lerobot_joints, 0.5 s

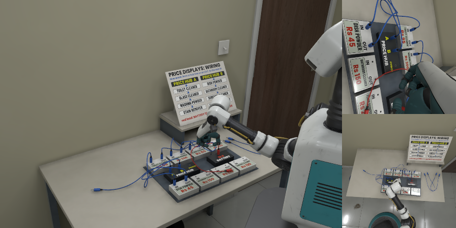R joints 15 39 104 27 -100 -8, 425 -465 170, -32 -32 -89, 93 8 -36, 9, tips 17 30 106, 18 64 107, 6 43 74, -10 40 66, -21 39 60. Torso joints 430. Base. Camera 45 726 899, 40 -81 -42, -89 -45 2
{"j1.pos": 15.3, "j2.pos": 38.8, "j3.pos": 104.1, "j4.pos": 27.1, "j5.pos": -99.5, "j6.pos": -8.3, "grip.pos": 9, "thumb_x.pos": 17.3, "thumb_y.pos": 29.8, "thumb_z.pos": 106.5, "index_x.pos": 17.6, "index_y.pos": 64.3, "index_z.pos": 107.4, "middle_x.pos": 6.3, "middle_y.pos": 43.3, "middle_z.pos": 73.8, "ring_x.pos": -10.0, "ring_y.pos": 40.1, "ring_z.pos": 66.1, "little_x.pos": -21.3, "little_y.pos": 39.5, "little_z.pos": 59.5, "t1.pos": 430.2, "forward.pos": 0.0, "left.pos": 0.0, "turn_left.pos": 0.0}

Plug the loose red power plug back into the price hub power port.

{"j1.pos": 9.3, "j2.pos": 38.4, "j3.pos": 104.6, "j4.pos": 17.6, "j5.pos": -97.3, "j6.pos": 9.6, "grip.pos": 10, "thumb_x.pos": 17.2, "thumb_y.pos": 29.8, "thumb_z.pos": 106.4, "index_x.pos": 17.3, "index_y.pos": 64.4, "index_z.pos": 107.4, "middle_x.pos": 6.2, "middle_y.pos": 43.5, "middle_z.pos": 73.3, "ring_x.pos": -10.0, "ring_y.pos": 40.1, "ring_z.pos": 66.2, "little_x.pos": -21.3, "little_y.pos": 39.6, "little_z.pos": 59.3, "t1.pos": 430.2, "forward.pos": 0.0, "left.pos": 0.1, "turn_left.pos": 0.0}
